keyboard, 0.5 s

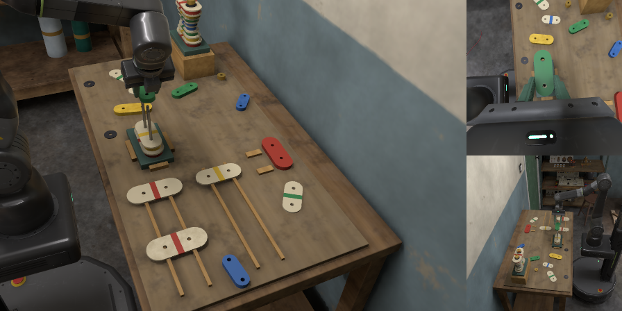R -188 608 907, -19 86 48, 92 -1 38, 37. Camera 823, 3 67 74, 100 -4 0

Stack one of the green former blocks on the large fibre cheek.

> a1 f13 s1 x13
